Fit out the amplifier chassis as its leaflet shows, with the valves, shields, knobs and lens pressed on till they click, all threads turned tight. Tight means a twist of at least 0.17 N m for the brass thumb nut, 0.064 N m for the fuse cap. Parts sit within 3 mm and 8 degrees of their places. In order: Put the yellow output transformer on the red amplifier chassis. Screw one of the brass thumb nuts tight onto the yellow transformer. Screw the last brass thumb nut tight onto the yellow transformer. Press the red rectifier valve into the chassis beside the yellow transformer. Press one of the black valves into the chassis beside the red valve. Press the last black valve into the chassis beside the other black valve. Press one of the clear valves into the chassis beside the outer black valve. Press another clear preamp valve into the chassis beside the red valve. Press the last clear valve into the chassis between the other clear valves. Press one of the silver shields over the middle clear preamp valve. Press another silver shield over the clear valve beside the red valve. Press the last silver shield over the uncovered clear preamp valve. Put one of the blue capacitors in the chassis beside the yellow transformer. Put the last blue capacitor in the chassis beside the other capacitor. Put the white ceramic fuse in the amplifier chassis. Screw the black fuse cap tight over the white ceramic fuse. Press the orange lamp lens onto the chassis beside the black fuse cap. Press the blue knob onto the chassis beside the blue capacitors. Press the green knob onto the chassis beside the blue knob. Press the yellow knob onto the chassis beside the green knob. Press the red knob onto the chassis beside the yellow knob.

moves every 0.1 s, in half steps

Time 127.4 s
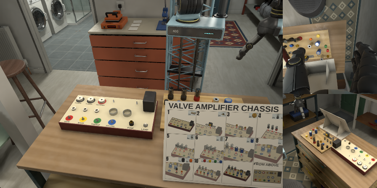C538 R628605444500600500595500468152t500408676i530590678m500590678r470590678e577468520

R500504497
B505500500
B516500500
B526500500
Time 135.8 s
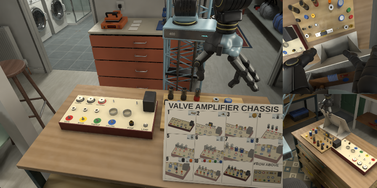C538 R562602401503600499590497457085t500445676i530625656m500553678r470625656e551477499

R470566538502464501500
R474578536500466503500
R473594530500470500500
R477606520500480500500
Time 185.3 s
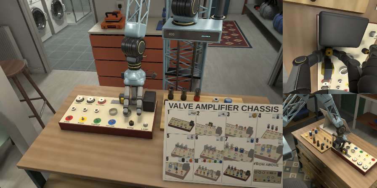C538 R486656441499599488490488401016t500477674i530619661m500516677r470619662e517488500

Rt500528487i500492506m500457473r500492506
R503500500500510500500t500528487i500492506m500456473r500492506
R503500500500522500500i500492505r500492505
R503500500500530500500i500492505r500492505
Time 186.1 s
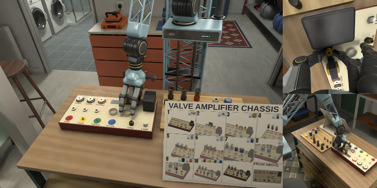C538 R486656441496599489458488410016t500477674i530599674m500516677r470599674e523487496

R501500498500530500500i500494503r500496502
R501500498500532500500r500496502
R502500497500532503500
R502500497500530503500
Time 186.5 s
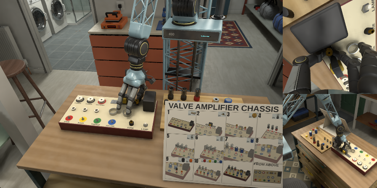C538 R486657441493599490438488422016t500477674i530595676m500516677r470595676e529488493

R502500497500528500500
R502500497500520500500
hold
hold
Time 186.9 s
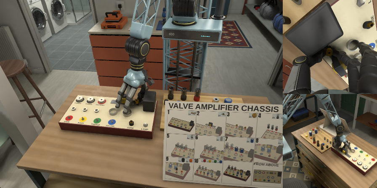C538 R486657442492599492430489430016t500477674i530595676m500516677r470595677e532488491

Rt500524490m500462478
Rt500510497m500483493
Rt500499500m500499500
Rm500501500
R501500498500500500500
Rt500500499m500500499
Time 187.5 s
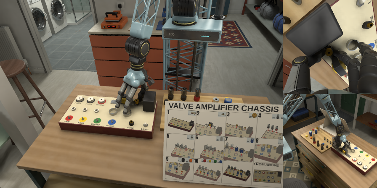C538 R486656441492599491430488430021t500474675i530595676m500518678r470595677e533488491

Rm500500499
R502502497500488500500
R501502498503474500500
R501502498504468498500
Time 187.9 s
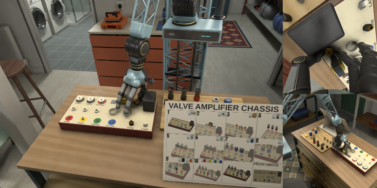C538 R486656441493599491436489424022t500473674i530595676m500518677r470595677e531488492

R501504498504466498500
R501504498504466498500
R501504498503466500500
R501502498503468500500
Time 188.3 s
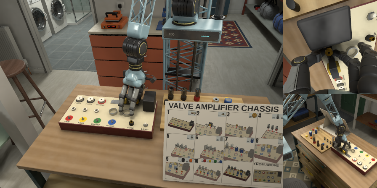C538 R486656441496600492457492410022t500473674i530595676m500519677r470595677e526488494

R500502500503468500500
R501502498504466498500t500502500
R503504500504468498500m500499501
R514504498503478500500
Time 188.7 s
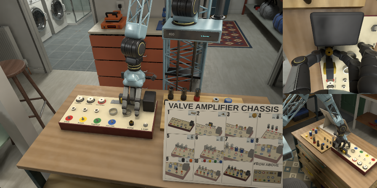C538 R486656441499600494480494402022t500474674i530595676m500520677r470595677e521489496

R527502498
R529502508500498500500m500498499
R521502522m500498499
R502502520
